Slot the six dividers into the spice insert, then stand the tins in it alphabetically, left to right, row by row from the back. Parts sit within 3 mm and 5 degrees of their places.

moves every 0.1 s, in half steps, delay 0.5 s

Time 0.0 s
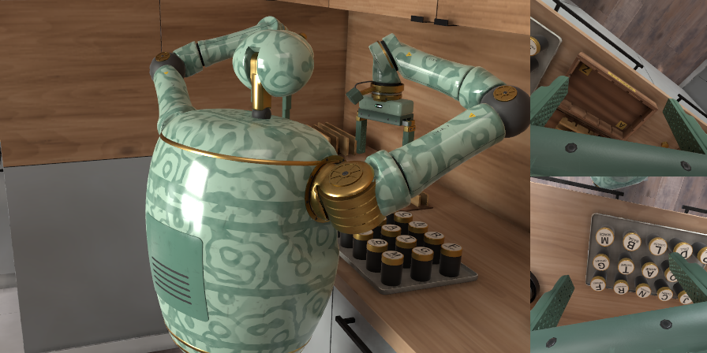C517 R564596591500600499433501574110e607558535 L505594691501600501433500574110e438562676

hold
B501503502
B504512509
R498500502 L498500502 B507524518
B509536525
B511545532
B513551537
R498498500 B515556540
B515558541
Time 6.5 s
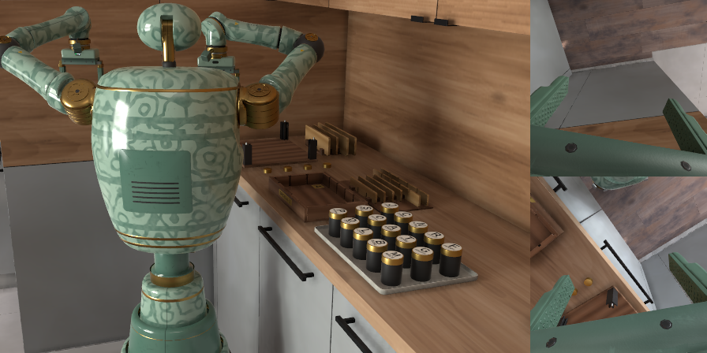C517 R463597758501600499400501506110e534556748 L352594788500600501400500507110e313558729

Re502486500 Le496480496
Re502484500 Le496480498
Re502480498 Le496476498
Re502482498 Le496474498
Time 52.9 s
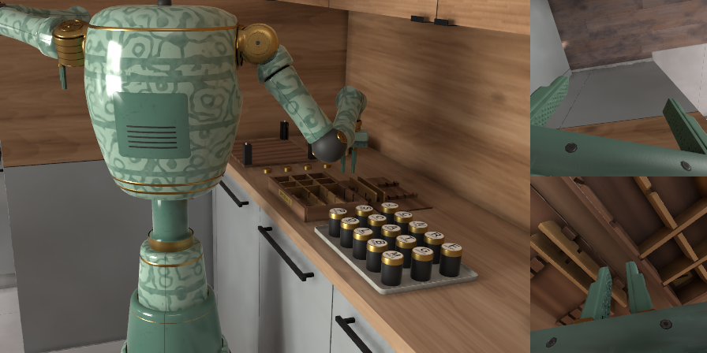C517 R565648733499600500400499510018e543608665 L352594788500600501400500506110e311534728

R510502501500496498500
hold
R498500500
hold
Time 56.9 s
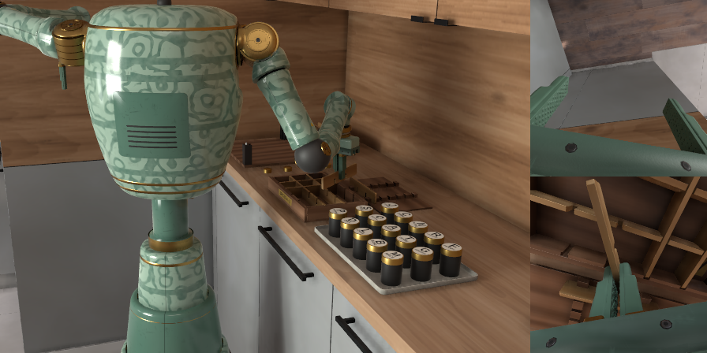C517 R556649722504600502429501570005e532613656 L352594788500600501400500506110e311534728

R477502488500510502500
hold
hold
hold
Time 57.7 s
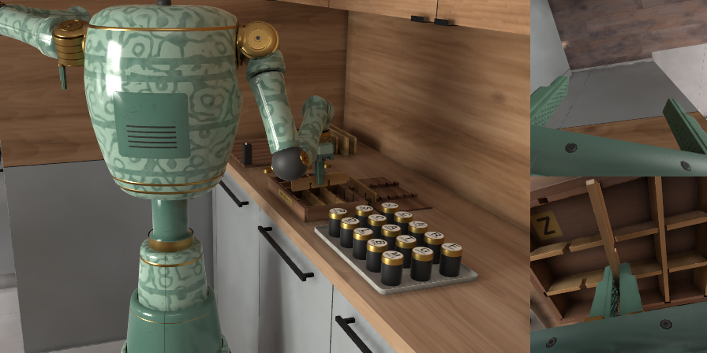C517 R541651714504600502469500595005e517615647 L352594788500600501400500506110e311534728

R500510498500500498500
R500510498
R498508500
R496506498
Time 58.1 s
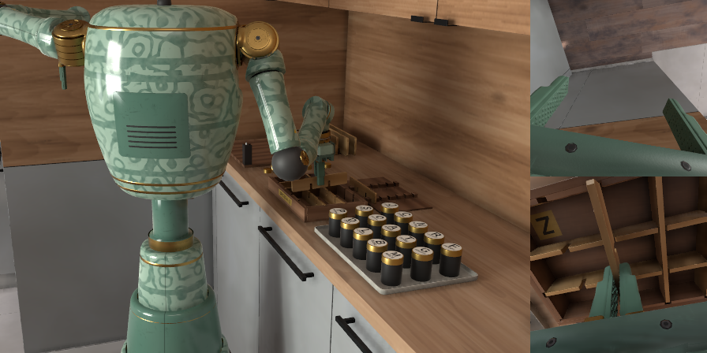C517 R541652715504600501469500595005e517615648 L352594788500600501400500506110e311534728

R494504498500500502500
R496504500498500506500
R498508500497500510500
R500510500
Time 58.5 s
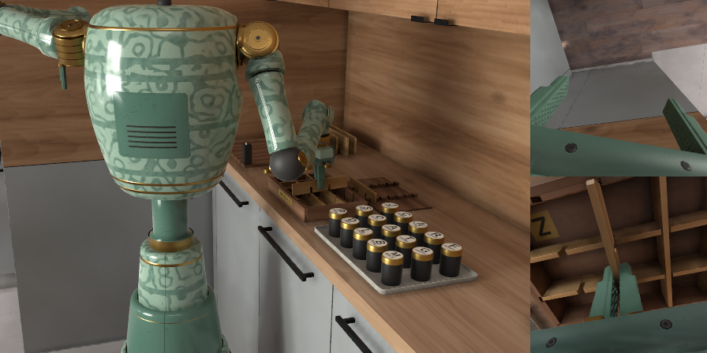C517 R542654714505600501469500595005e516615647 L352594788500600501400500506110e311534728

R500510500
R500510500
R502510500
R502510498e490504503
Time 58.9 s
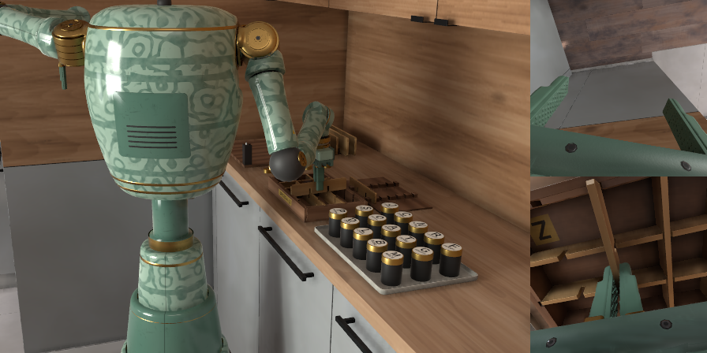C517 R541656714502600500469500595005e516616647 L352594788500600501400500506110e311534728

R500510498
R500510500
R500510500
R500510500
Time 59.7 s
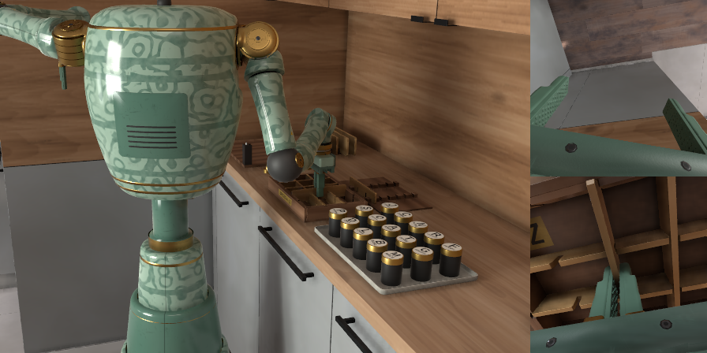C517 R541661714500600500469500595005e514616648 L351594788500600501400500506110e311534728

hold
hold
R500500500500500500500
hold
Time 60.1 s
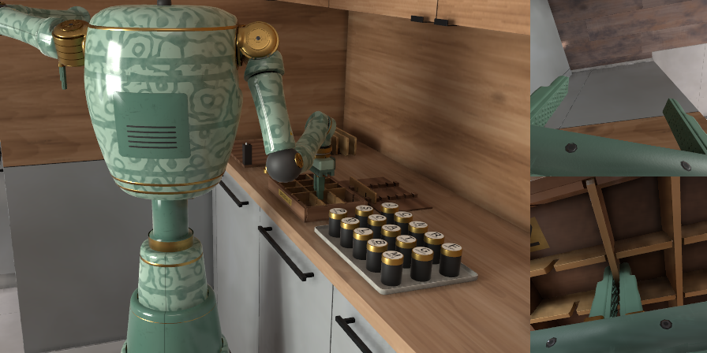C517 R541663714500600500469500595005e514617648 L352594788500600501400500506110e311534728

hold
hold
R500500500500500500513
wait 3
R500492500500500498500
R500474498
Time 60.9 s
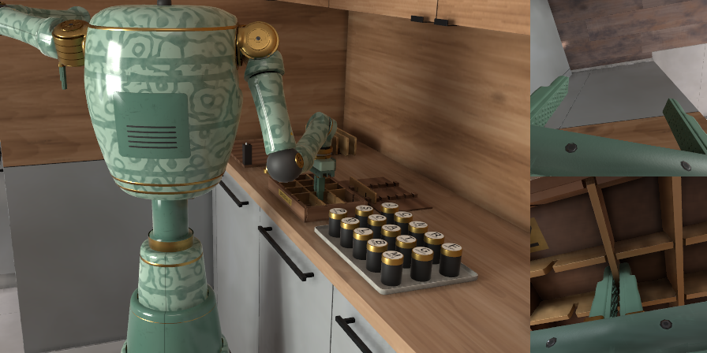C517 R541663714499600500469500595005e514617648 L352594788500600501400500506110e311534728

R504458500500496498500
R513446507500484500500
R523450514500470500500e576476500
R531468518500456500500e580470500
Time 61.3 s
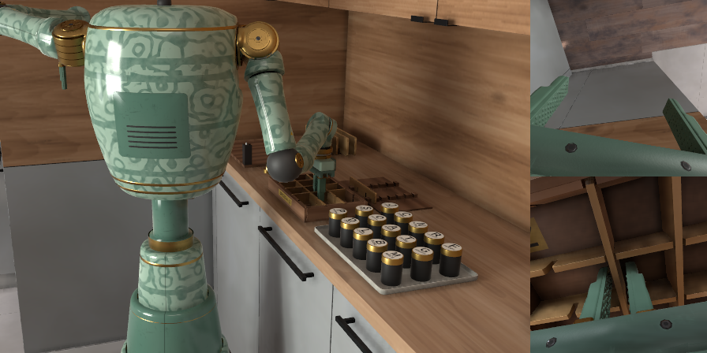C517 R541663714499600500469500595018e514617648 L352594788500600501400500506110e311534728

R535486519498446502500e557480513
R537494519498442502500e536490521
R537498519500442500500e526496522
R537500519500442500500e522498522
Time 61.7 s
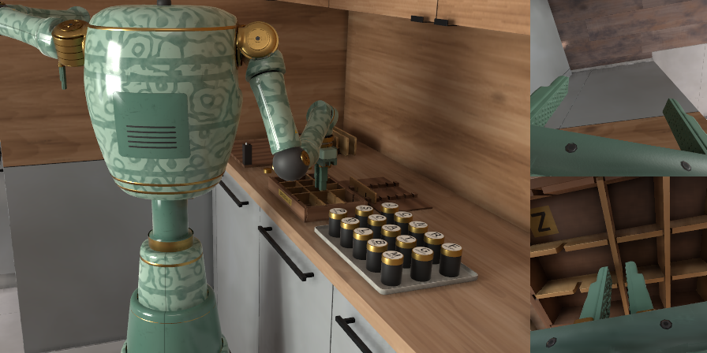C517 R543653715500600500461500592018e518616649 L351594788500600501400500506110e311534728

R536502521500440500500e520498524
R536504521500442500500e518498524
R537504519500442500500e518498524
R537502519500442500500e518498524
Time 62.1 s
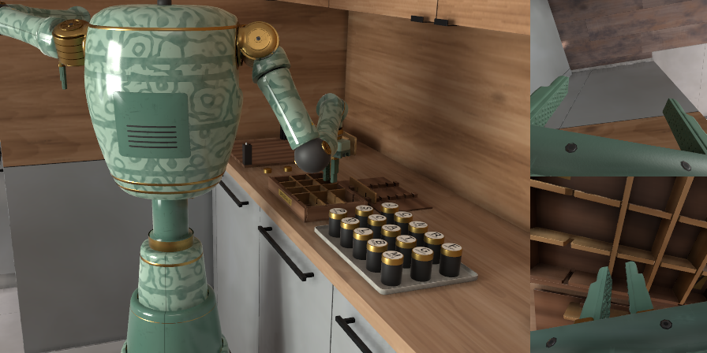C517 R550650720500600499427500569018e531611652 L352594788500600501400500506110e311534728

R537502519500442500500e518496526
R537504519500442500500e518494526
R537504519500446500500e516494525
R536502521500460498500
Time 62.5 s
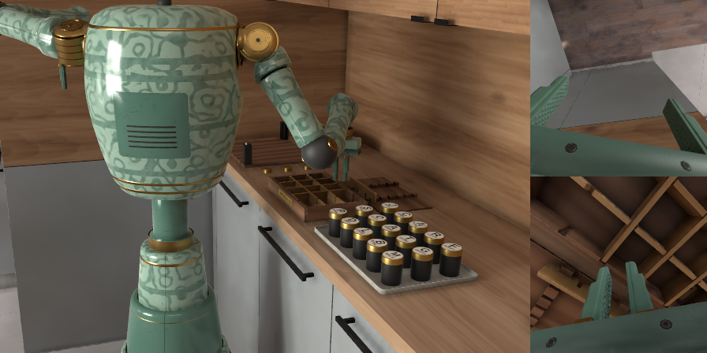C517 R559651725500600500404500530018e536611657 L352594788500600501400500506110e311534728

R531502516500476498500
R515500507
R504498500500498500500
hold
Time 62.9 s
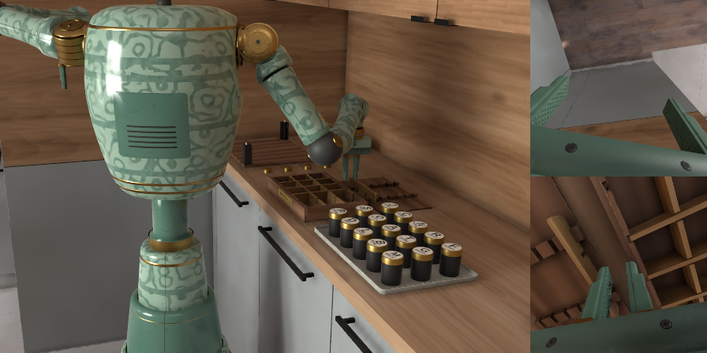C517 R567652729499600500401499485018e540610663 L352594788500600501400500506110e311534728

R500500500
R506504502
R520512506
R526522506
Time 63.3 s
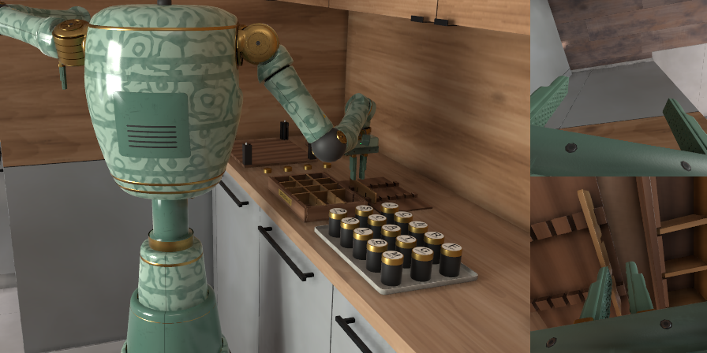C517 R572653732500600499405500470018e543608667 L352594788500600501400500506110e311534728

R518532503
R508536503
R502534500502498498500
R500528498e486512503
R500514498
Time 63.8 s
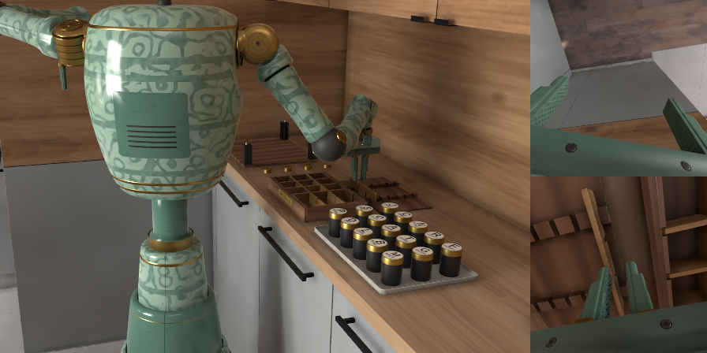C517 R574654733500600499405499470018e544608669 L352594788500600501400500506110e311534728

hold
R500500500
R500500500500500500482
hold
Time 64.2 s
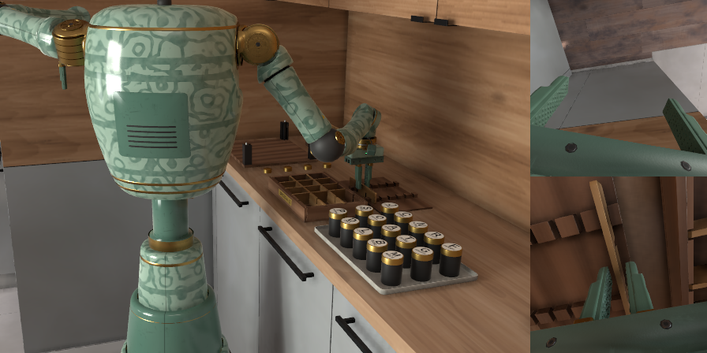C517 R576662734500600500405500469018e542610671 L352594788500600501400500506110e311534728

hold
hold
hold
hold
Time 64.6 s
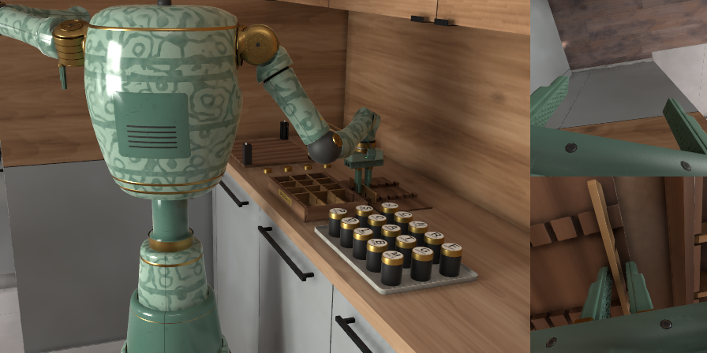C517 R576664734500600500405500469018e541611671 L352594788500600501400500506110e311534728

R500480500
R500460500
R498442498500502500500
R494434494500506500500
R481448480500520500500
R466470467500538500500
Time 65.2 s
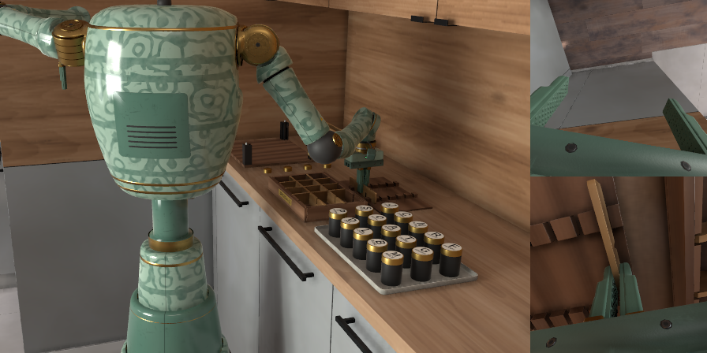C517 R576663734500600500405500469005e541611671 L352594788500600501400500506110e311534728

R463486463502550500500e481504458
R465496463502556500500e475508462
R465502463502558500500e473506462
R465504465502556500500e471506462
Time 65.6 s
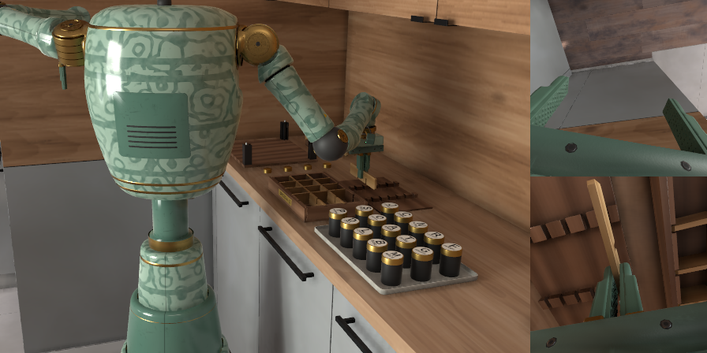C517 R575651733501600501404501473005e544608669 L352594788500600501400500506110e311534728

R465504465502556500500e469506463
R465506463502556500500e465506463
R467506463502556500500e460506467
R467504463502558500500e459506467
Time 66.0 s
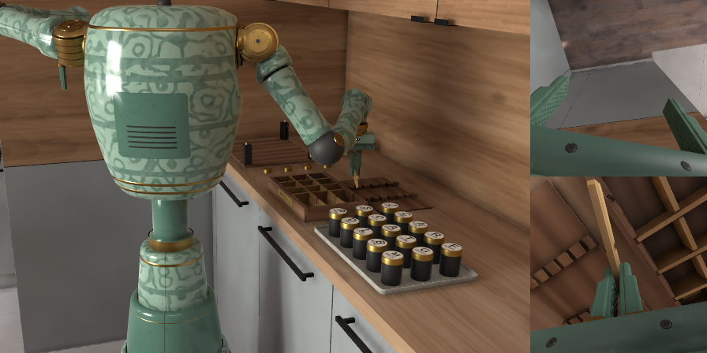C517 R568648724502600501401502512005e541608660 L352594788500600501400500506110e311534728

R465504463502556500500e456504468
R465506465502556500500e452506470
R467506463502556498500e448506474
R465504463502552498500e444504473
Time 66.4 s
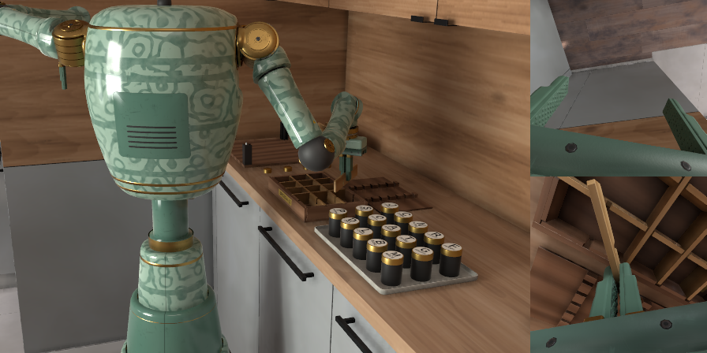C517 R560649716503600502415501553005e534610651 L352594788500600501400500506110e311534728

R465504465500538500500e448500476
R470504468500524500500
R483502481
hold
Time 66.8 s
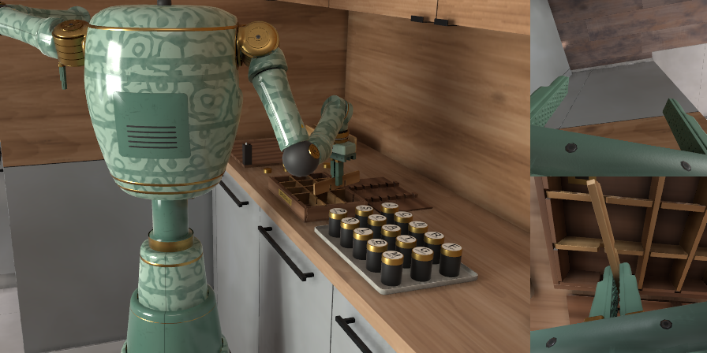C517 R553650708504600502446500584005e524611644 L352594788500600501400500506110e311534728

hold
hold
hold
R500504502
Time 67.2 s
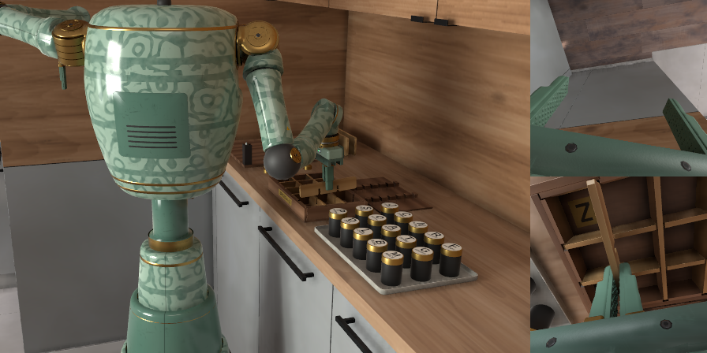C517 R546651701505600502469500595005e512611638 L351594788500600501400500506110e311534728

R502510502
R502512500
R500510500
R500510500
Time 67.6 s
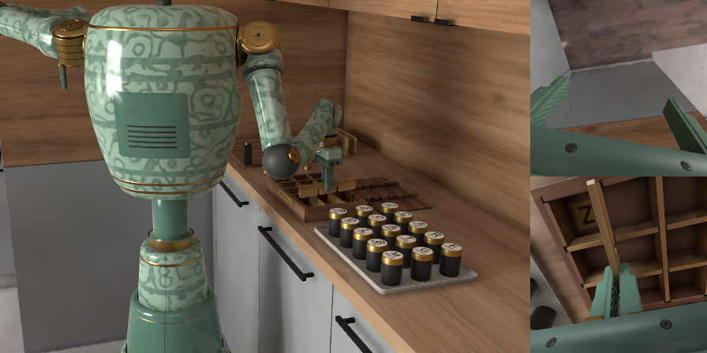C517 R546651701505600501469500595005e511611637 L352594788500600501400500506110e311534728

R498510498
R494506498
R492502497500502502500
R496504498498502506500
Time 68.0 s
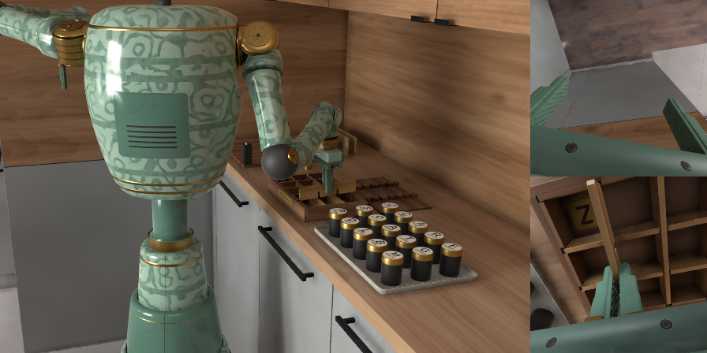C517 R546653701505600501469500595005e510611637 L352594788500600501400500506110e311534728

R498508500497500510500
R500510500
R502510500500500502500
R502510500
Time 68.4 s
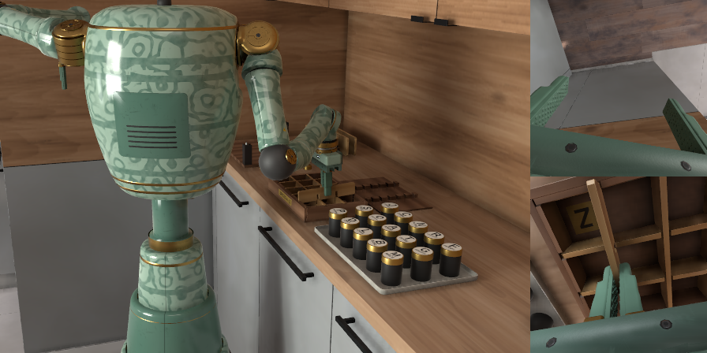C517 R545655701505600501469500595005e509612637 L352594788500600501400500506110e311534728

R502510500
R502510500
R502510500
R500510500e492506505
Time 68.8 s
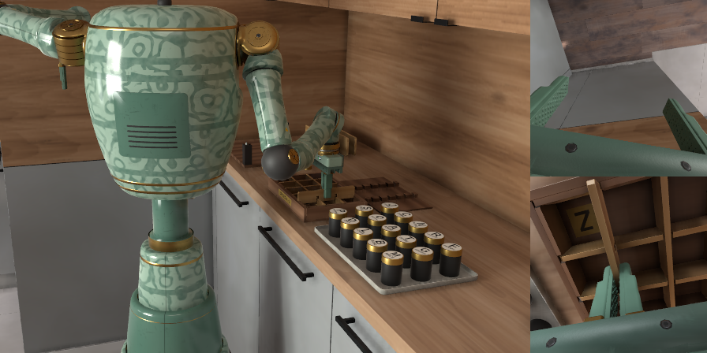C517 R545657701500600500470500595005e511612638 L352594788500600501400500506110e311534728

R502512500e491506507
R502510500
R502510500
R502512500
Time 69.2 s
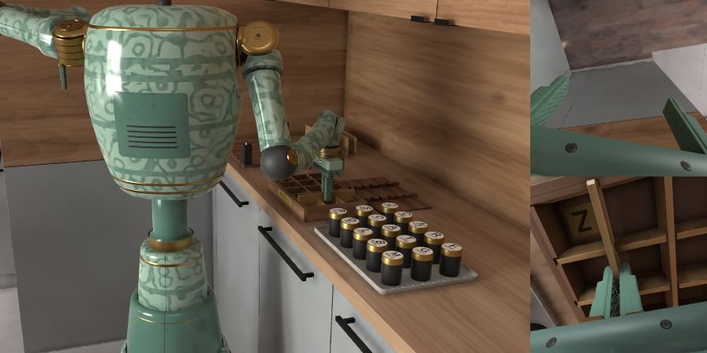C517 R546659701500600500469500595005e510612639 L352594788500600501400500506110e311534728

R502510500
R500506500
hold
hold
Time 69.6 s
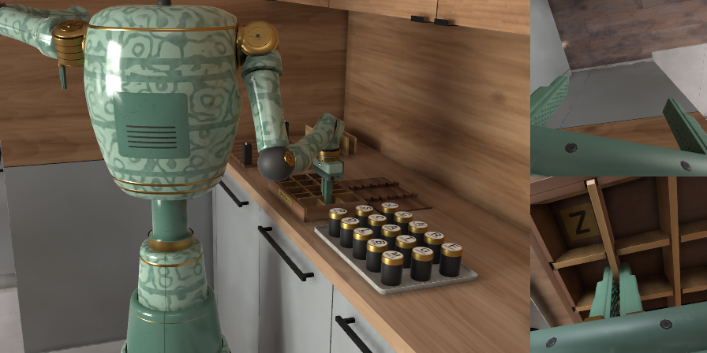C517 R546661701500600500470500595005e508613639 L351594788500600501400500506110e311534728

hold
R500500500500500500500
hold
hold
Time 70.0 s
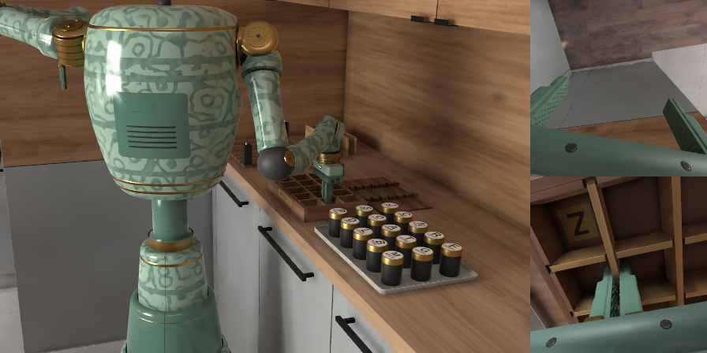C517 R546663701499600500469500595005e508613640 L352594788500600501400500506110e311534728

hold
R500500500500500500513
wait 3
R500494500
R500480500500500498500
R502460500
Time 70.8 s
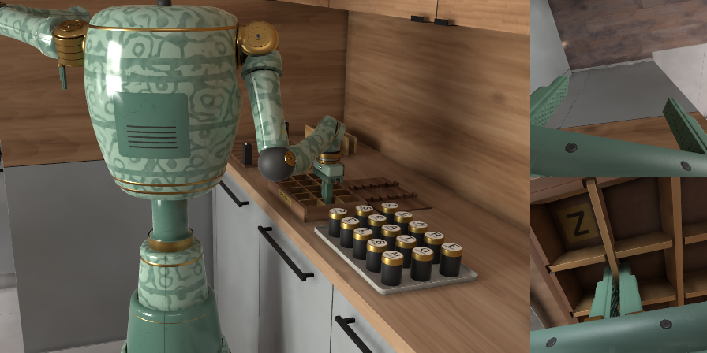C517 R546663701499600499470500595014e508613640 L352594788500600501400500506110e311534728

R500436500
R500426500
R500438500500500500500e564466475
R500458500e564460473
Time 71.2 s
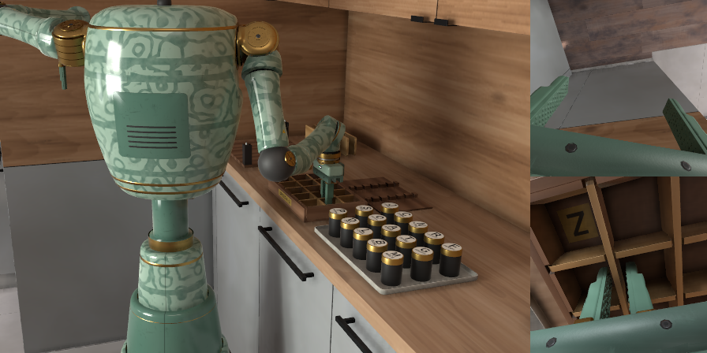C517 R546663701499600500470500595018e509613640 L352594788500600501400500506110e311534728

R500480500
R500494500
hold
hold
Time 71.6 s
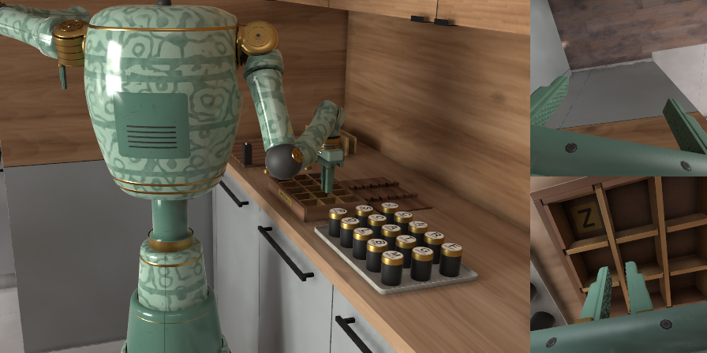C517 R546650701500600500469500595018e515611638 L351594788500600501400500506110e311534728

L500498500
Re492498503 L500492500e498502500
R502502500e484496505 L500484500e498502500
R500502500e475492508 L498478498e498494500
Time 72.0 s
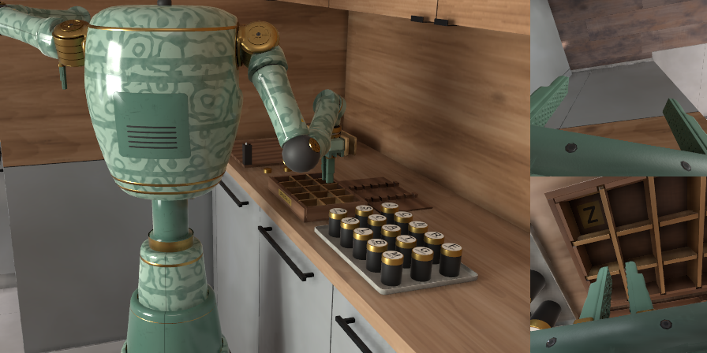C517 R546644701500600500470500595018e523605634 L352594788500600501400500506110e311534728

Re471488510 L498470498e498486498
Re469484510 L500466500e500480500
Re471480508 L502466500e500478500
Re475478506 L500466500e500478500
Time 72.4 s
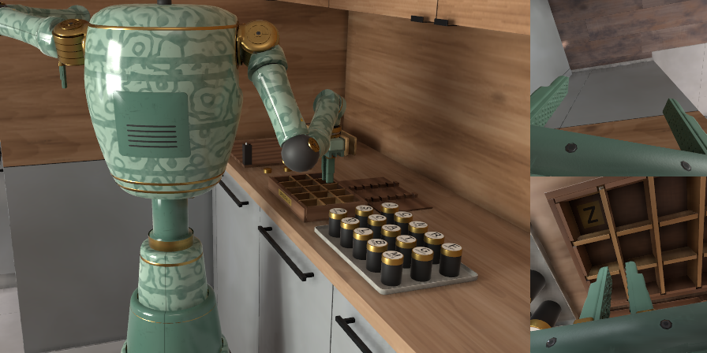C517 R546644701500600500470500595018e523605634 L352592788500600501400500507110e311534728

R500498498e482478505 L500470500e500480500
Re486480505 L500474500e500486500
R500498500 L500482500
Re496492502 L500490500e500500500
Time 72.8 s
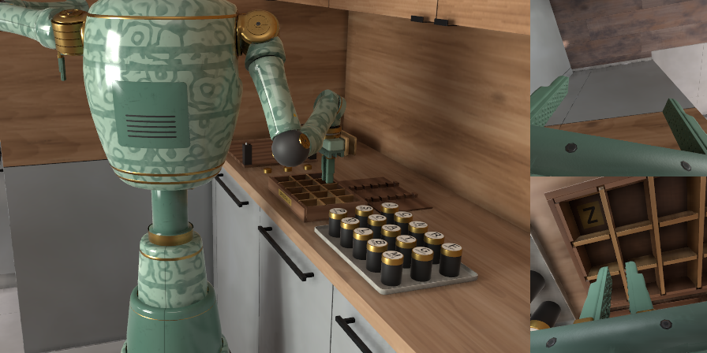C517 R546645701500600500470500595018e517603636 L351585788500600501400500506110e311531728

hold
hold
hold
hold
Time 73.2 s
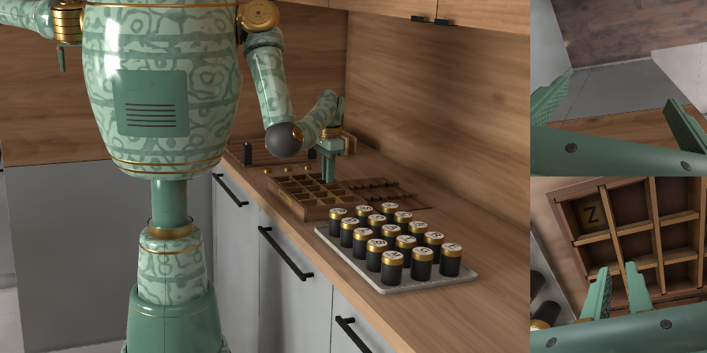C517 R546644701500600500470500595018e513598637 L351579788500600501400500507110e311527728

B499500499
B490499493
B475497483
L501496488 B461495473
B453495468
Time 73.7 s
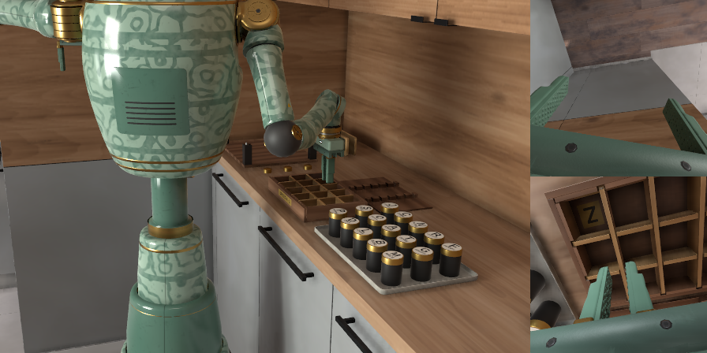C517 R546644701500600500470500595018e512597638 L351578788500600501400500507110e311527728

B452495467
B458496471
B469497478
B485498489
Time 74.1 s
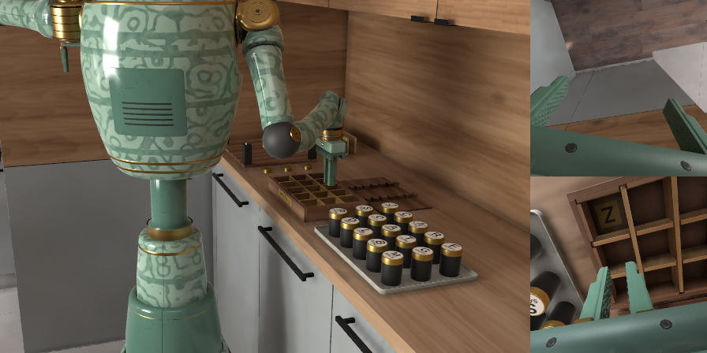C517 R547644690500600499473501596018e511597630 L356579785500600500401500510110e312527726

hold
hold
hold
hold
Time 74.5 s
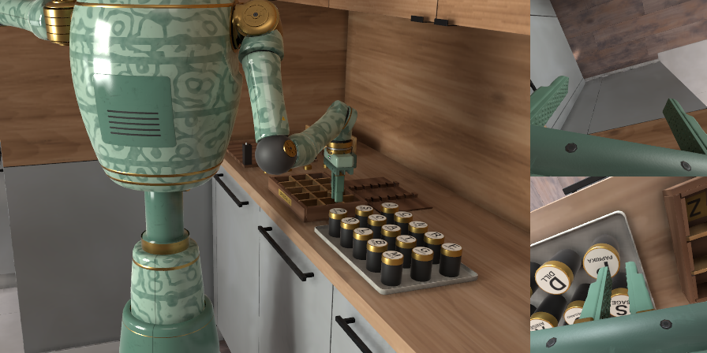C517 R548644658500600500482500598018e507597603 L367578770500600501402500519110e318527717

hold
hold
hold
hold
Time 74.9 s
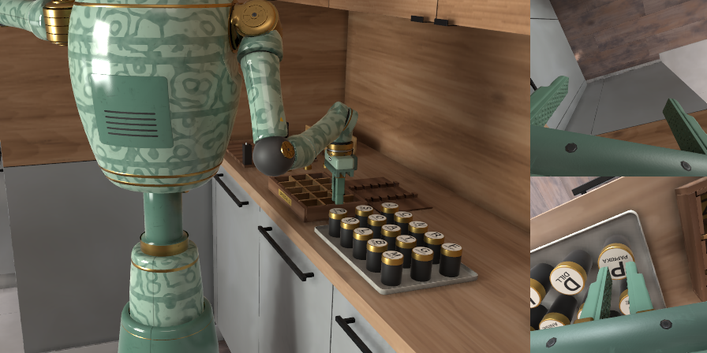C517 R548644656500600500483500599018e506597598 L368579770500600500402500521110e319527715

hold
R515500485500494500540
R533500468500486500540
R546502455500468500540
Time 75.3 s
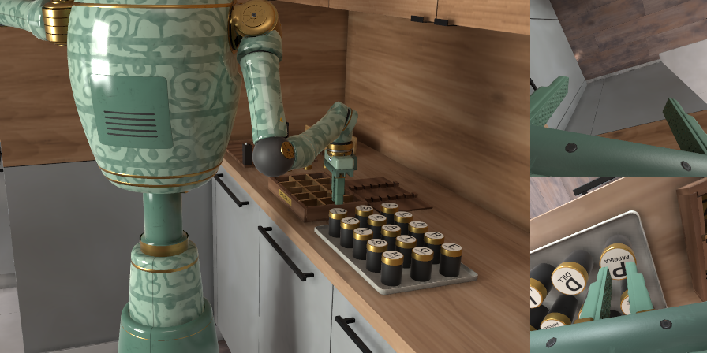C517 R548644656500600500483500599018e506597598 L368578769500600501402500521110e319527715

R554502448500450500511
R559500444500442502500e528472472
R561500445500440500500
R559502444500440500500
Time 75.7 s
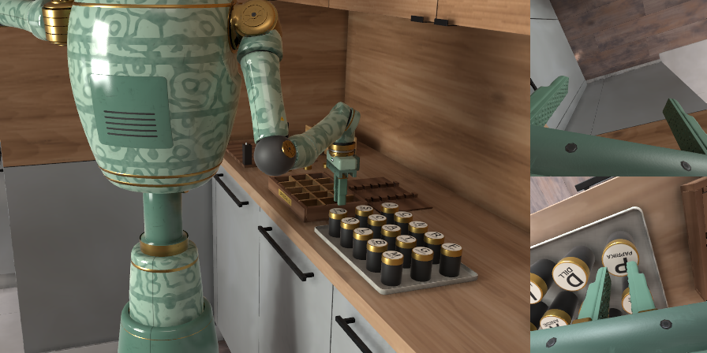C517 R551644654500600500480500598036e507596597 L368579769500600501402500521110e319527715

R557502444500440500500
R559500444500440500500e523480488
R558500446498444500500
R548500454498462498500
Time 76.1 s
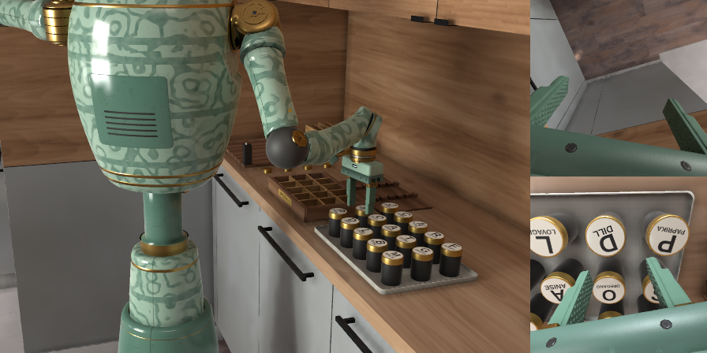C517 R563645642499600500445500584063e513590591 L368578769500600501402500521110e319527715

R535500465500480498500
R520500481500492498500
hold
hold
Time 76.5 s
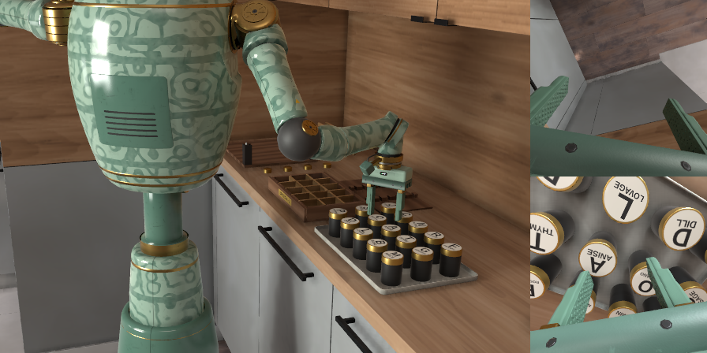C517 R576646630499600500414499551063e519585587 L368578769500600501402500521110e319527715

hold
R490498503500498500500
R481498507500496500500
R479500508500496500500
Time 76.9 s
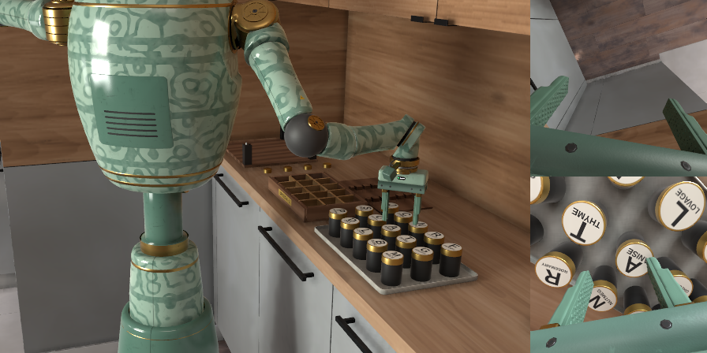C517 R583646624500600500407500538063e523582586 L368578769500600501402500521110e319527715

R481500509500496500500
R488498505
R496498502500498502500
R500500500
